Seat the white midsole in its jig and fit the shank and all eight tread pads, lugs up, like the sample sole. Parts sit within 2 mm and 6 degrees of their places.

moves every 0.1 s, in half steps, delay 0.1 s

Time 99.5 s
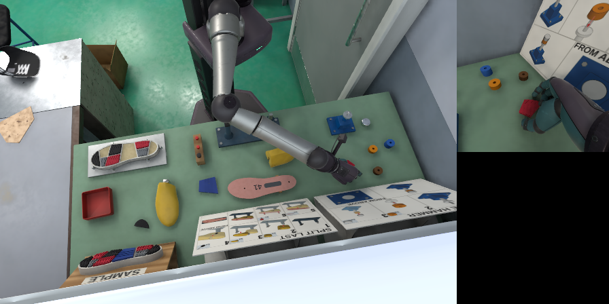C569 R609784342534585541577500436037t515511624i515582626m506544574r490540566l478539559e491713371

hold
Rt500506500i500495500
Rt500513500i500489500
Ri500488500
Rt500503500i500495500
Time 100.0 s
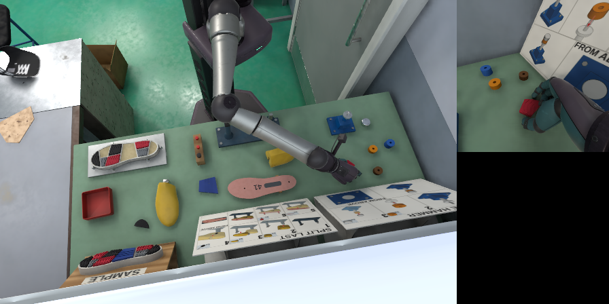C569 R608784342534585541577500436026t515518625i515575626m506544574r490540566l478539559e491713371

Rt500504499i500494499r500500499
Rt500508498i501490498m500500497r500500497l501500497
R497496501t501510498i501490498
R496478500500502500500t501511498i502489498m500500497r500500497
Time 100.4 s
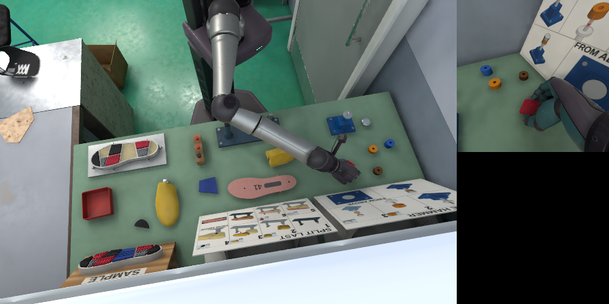C569 R608784342534585541577500436022t515521624i515572625m507544572r490540564l479539558e491713371

R484458496500506500500m500500497r500500497l501500498e480474497
R450454486503520499500i501489498m500500497l500500498e450446496
R407462474505538498500m500500497r500500497l500500498
R370472466505552498500m500500497r500500497l500500498
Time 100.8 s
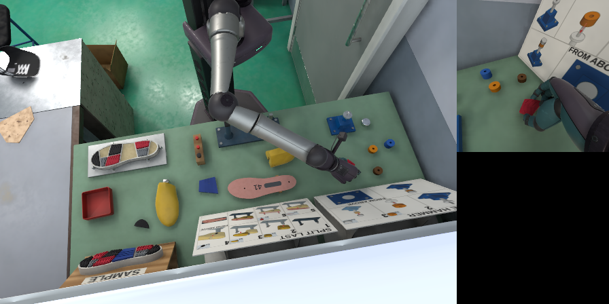C569 R602777339538584538569501428021t515521624i515571625m507544568r490540561l479539555e484704370

R347478464508562496500
R338482465508566495500m500500497r500501497l500501498
R334482466510568495500t501511498m500500497l500501498
R332478463508568495500t501512498i502488498
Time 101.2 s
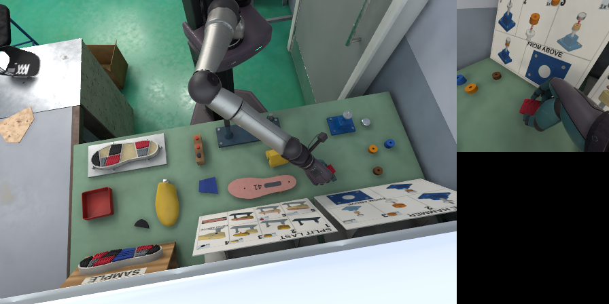C569 R579775334551582526543503410021t515521624i515571625m507544565r490541558l479540553e480672376

R330474462507570494500m500501498r499501499l500501499
R330474464505572493500l500501499
R330476469504572495500
R332480476503572497500r500501499
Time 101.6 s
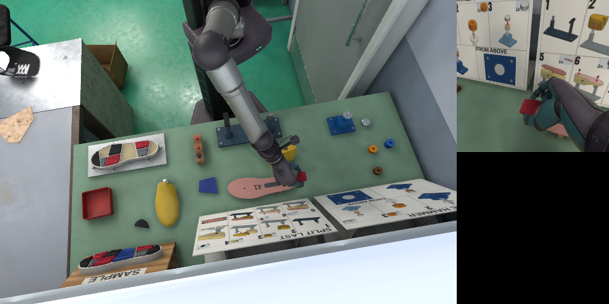C569 R551770326561579506503506400022t515521624i516571626m507545563r490542557l478541551e486653385

R334480481505572498500
R336480488505572498500
R337480490504572500500
R337482497504572500500e524468526
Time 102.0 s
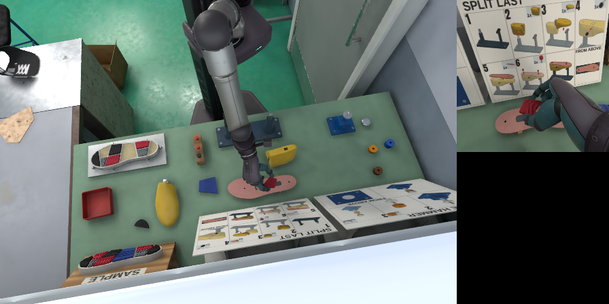C569 R521766321560578482461509408022t515521624i516571626m507545563r490542556l478541551e487645391

R339482502505572498500e526474522
R340482506505572498500
R340482511503572497500
R342482518503572497500
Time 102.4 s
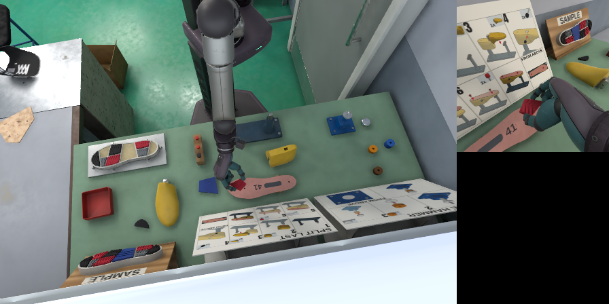C569 R492763320549577459426511433022t515521624i516571626m507545563r490542556l478541551e490640395

R342482522503572497500
R345482527504572495500
R345482532504572495500
R347482537502572494500
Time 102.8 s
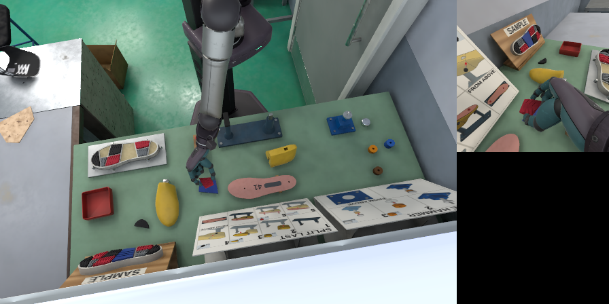C569 R464759323529577443405514471022t515521624i516571626m507545563r490542556l478541551e494639397

R349486540501572496500
R349492544502572494500
R350502547504572495500
R352512547504570495500
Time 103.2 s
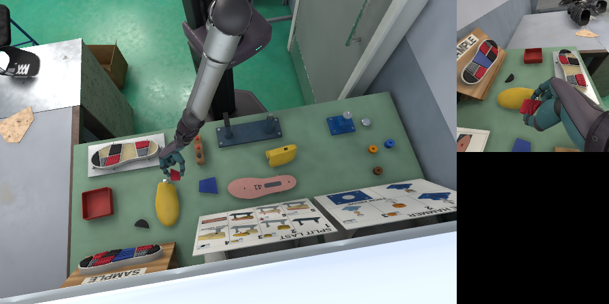C569 R435756330505577436402517513022t515521624i516571626m507545563r490542556l478541551e504645392

R356518549504568495500e569642423
R355522551502566494500e535652423
R353524556503566493500e497650428
R352526560503568493500e462642437
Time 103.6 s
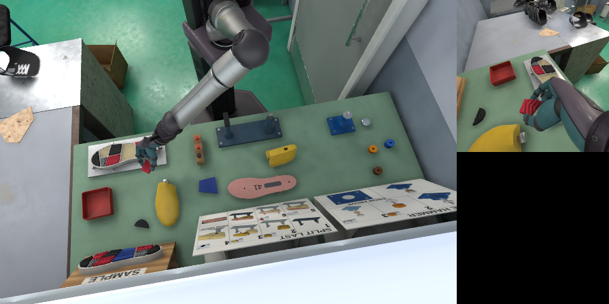C569 R408759338482578440417520551022t515521624i516571626m507545563r490542556l478541551e511669380

R351526562503568491500e430630446
R352524564503566491500t502512498r500501500e398612458
R354524565503564493500
R369526560500558494500
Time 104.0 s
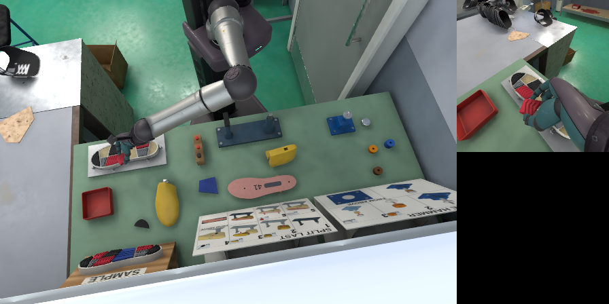C569 R382764348465581452444523580022t515521624i516571626m507545563r490543556l478541551e496689371

R391526553500550494500
R424528538500534496500
R455528524499520497500
R479520511
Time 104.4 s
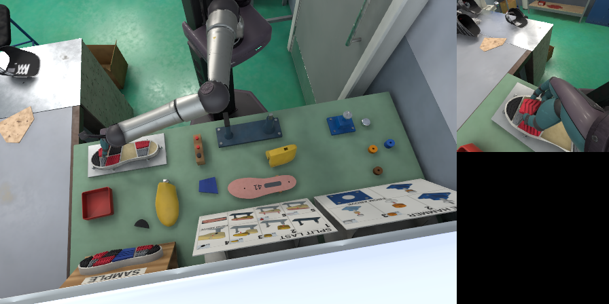C569 R364769357456582464469524592022t516522624i516571626m507545563r490543556l478541551e479698371

hold
hold
R501498503
R501498503500500500500
hold
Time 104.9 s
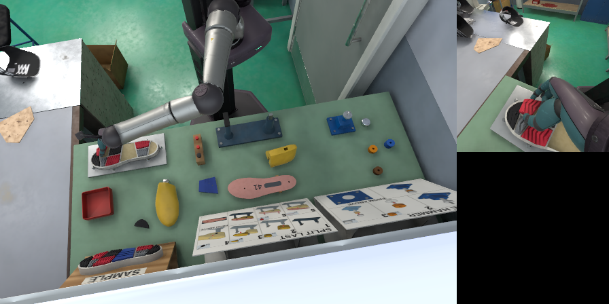C569 R362771357455582464471524593022t516522624i516571626m507545563r490543556l478541551e478699371

R501498503
R504500506502500501500
R504504508
R504510506
R500514504
R501514503
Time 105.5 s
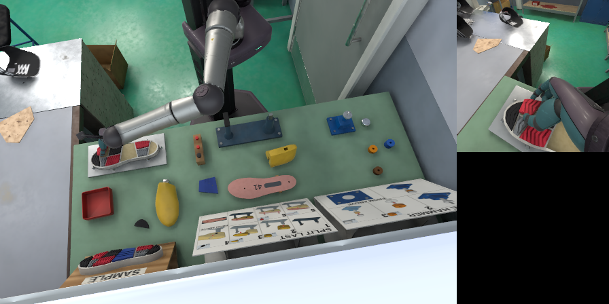C569 R362772358455582465471523593022t516522624i516571626m507545563r490543556l478541551e479700371

R501510503
R501508503
R501506503
hold
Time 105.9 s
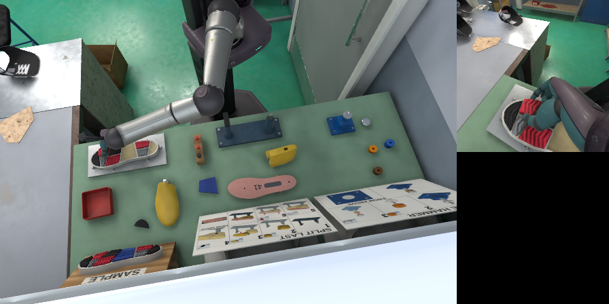C569 R362774358455582465471523593022t516522624i516571626m507545563r490543556l478541551e478701371

hold
hold
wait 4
R503498503
hold
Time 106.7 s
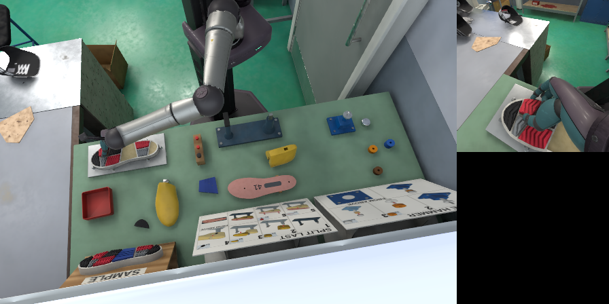C569 R362774358455582465471523593022t516521624i516571626m507545563r490543556l478541551e478701371

hold
hold
Rt500509499i500491498
Rt500503500i500497500
Rt500499500i500501500
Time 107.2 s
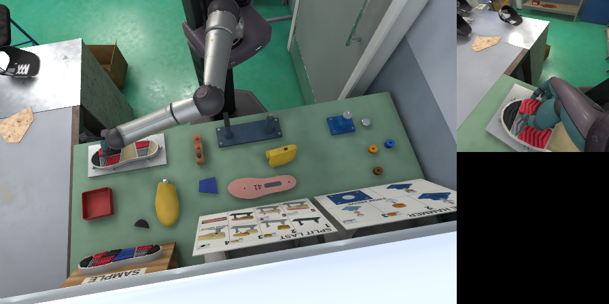C569 R363774358455582465471523593022t516521625i515571626m507545563r490543556l478541551e479701371

Rt500497500i500503500
hold
Ri500502500
R499496502t501500500
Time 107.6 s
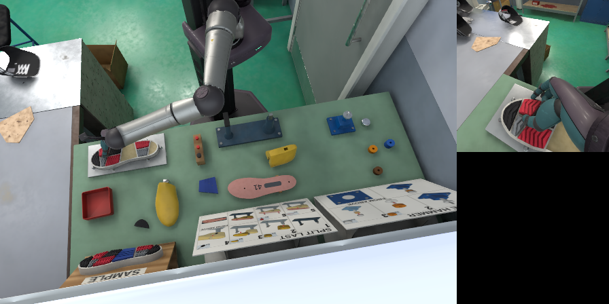C569 R363774358455582465471523593026t516518625i515574626m507545563r490543556l478541551e479701371

R499490502t500501500m500499504r500499502l500499502
R499482502m500499506r500500504l501498505
R501466503499500502500r500499504l500499504
R506454496500496504500t499500500m500500506r500498506
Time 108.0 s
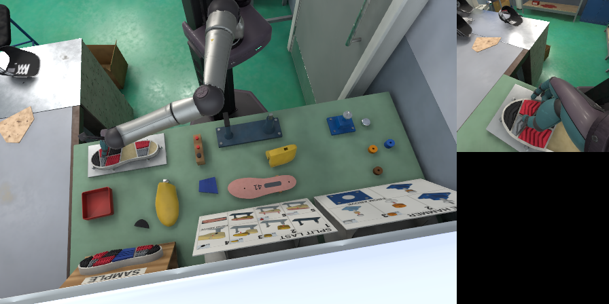C569 R363773358455582465471524593025t516519625i515575626m507544567r490542559l478540554e479700371

R525456467500484513500m500500506r500498505l500500502
R546468434498470523500r500499504e579504495
R567484406498456529500e601520497
R577492390498446529500r500500502l500500502e604520502
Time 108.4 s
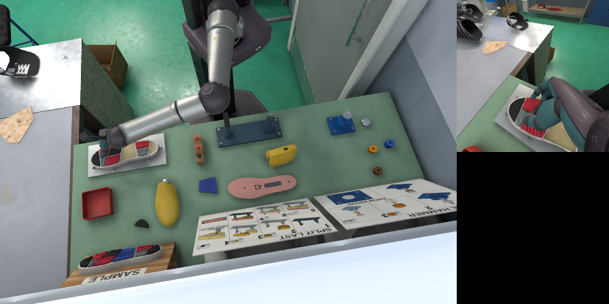C569 R367766351452578460459521589025t515519625i516575626m507544574r490541564l478540557e490699370

R581498381501440522500
R580502378506436513500
R578506377510434508500l501500501
R578508376512434507500
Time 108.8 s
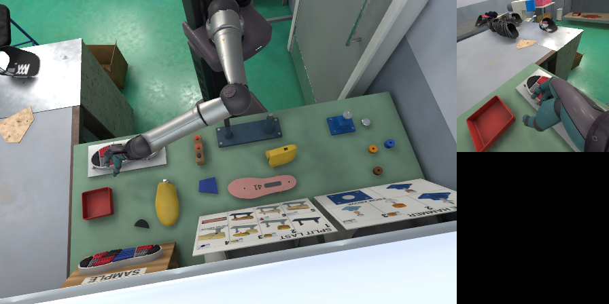C569 R383766327463574444425512565025t515519625i516575626m507544574r490540566l478540558e501697371

R578512376513436505500
R576516377518436504500l500499501
R570518381525440501500
R565518390532444499500
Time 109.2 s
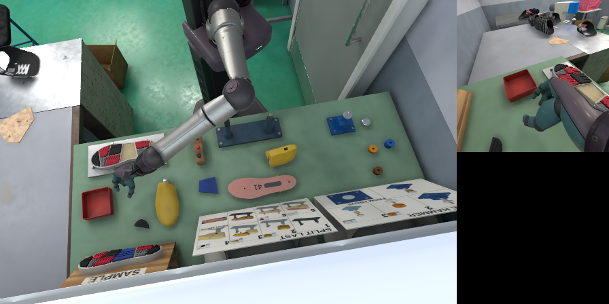C569 R396769308481578441407506537025t515519625i516575626m507544574r490540566l479539559e501693371

R557518404534450500500
R546520421532460501500
R533524446523472502500
R520526469513484500500
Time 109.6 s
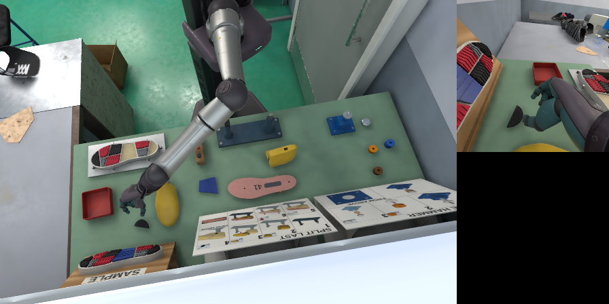C569 R406773291496589454401501511025t515519625i516575626m507544574r490540566l479539560e495696371

R509518486506492500500
R505510498
R502502501500498500500
hold
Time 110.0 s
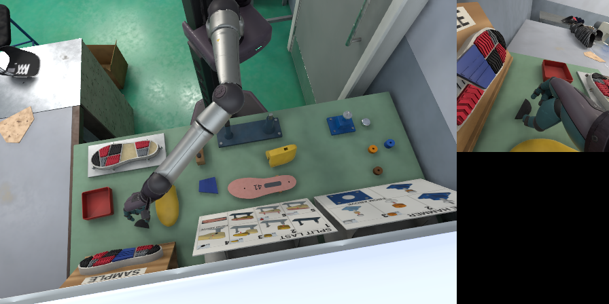C569 R408777289498591458400500506025t515519625i516575626m507544574r490540566l479539560e494698370

hold
hold
hold
R498498499t500495500i500505500
R495504496t500485500i500515500
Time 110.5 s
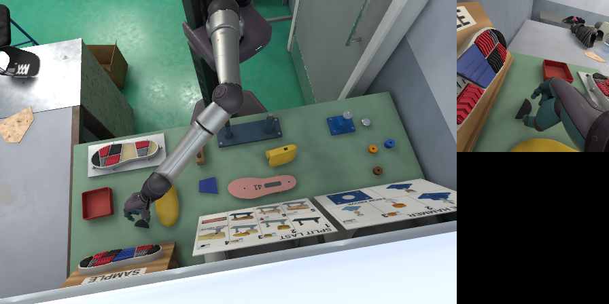C569 R407777288498591458400500505026t515518625i515576626m507544574r490540566l479539560e494698370

R495516492
R497528486
R499532485
R500530487
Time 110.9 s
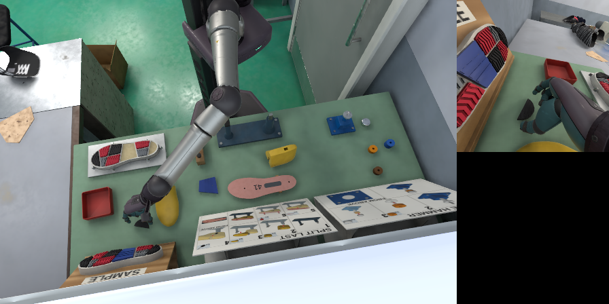C569 R407781286498591458400500505047t515505625i515590626m507544574r490540566l479539560e491703370

R500518494
R501508498
hold
hold
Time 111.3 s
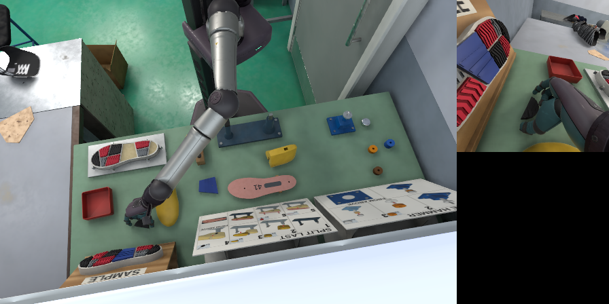C569 R407784285498591458400500505048t515504625i515590626m507544574r490540566l479539560e490706370

hold
Rt500505500i500496500
Rt500511500i500490500
Rt500511500
Rt500510500i500490500
Rt500501500i500499500
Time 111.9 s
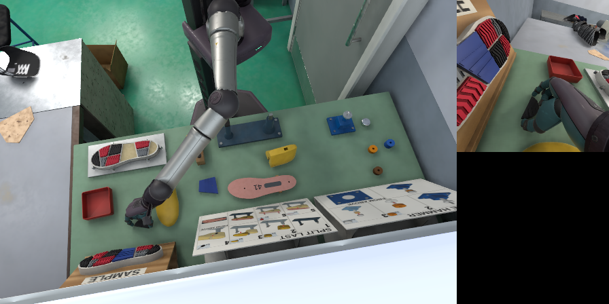C569 R407784285498591458400500505034t515513625i515581626m507544574r490540566l479539560e490706370

Rt500505499i500495499m500500498r500500498l500501498
Rt501509499i501491499m500500497r500500497l501500497
Rt501510499m500500497l501501497
R500494504t501513499i501488499m500500497r500500497l501501497
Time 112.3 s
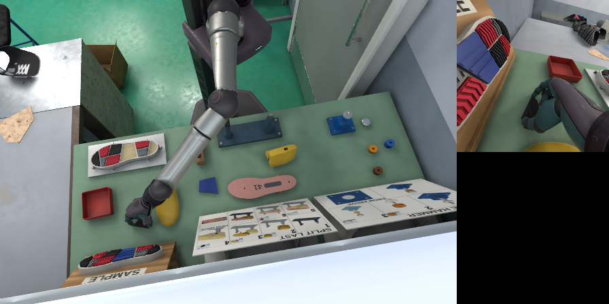C569 R407784285498591458400500505032t515514624i516580626m507544571r490540563l479539557e490706370

R500476506497502501500m500500497r500500497
R502456511496506500500i500488498m500500497l500500498
R504442536487518501500m500500497r500500497l500500498
R508436565475532504500t500512498m500500497l500500498
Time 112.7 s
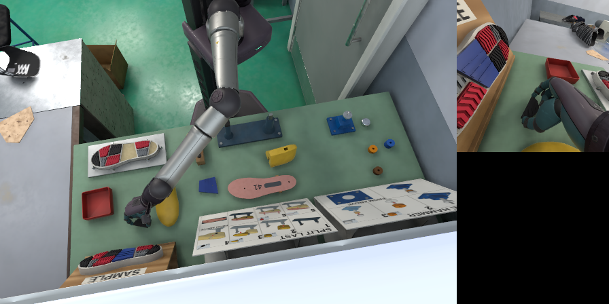C569 R407778287496589455400500509032t515515625i515579625m507544568r490540561l479540554e493701370

R513436592467546507500e618480516
R515436608464554510500i502488499m500500497r500501497l500501498
R514446616471562510500
R514456623479566509500
